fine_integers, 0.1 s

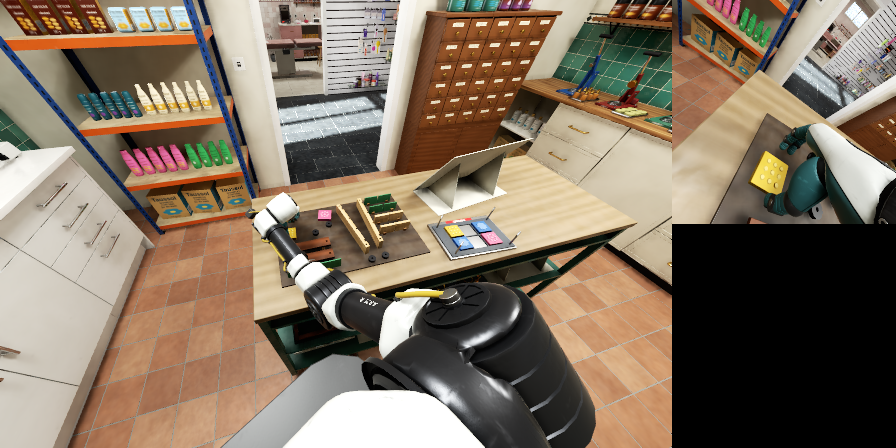R 632 -294 55, 0 0 -100, 87 -50 0, 65, tips 15 6 124, 24 86 125, 6 87 125, -10 40 66, -21 39 60. Base. Head -40 46. Camera 56 -55 693, 53 -45 -72, -64 -77 0
63178,-29371,5483,27197,15705,37,6527,1533,639,12445,2393,8621,12531,639,8711,12510,-979,4015,6591,-2112,3869,5984,0,0,0,-6985,7986

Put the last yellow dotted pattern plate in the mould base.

63196,-29397,4291,27197,15708,42,6529,1480,658,12447,2397,8674,12526,641,8693,12508,-983,4013,6577,-2086,3862,5991,1,21,1,-6977,7983
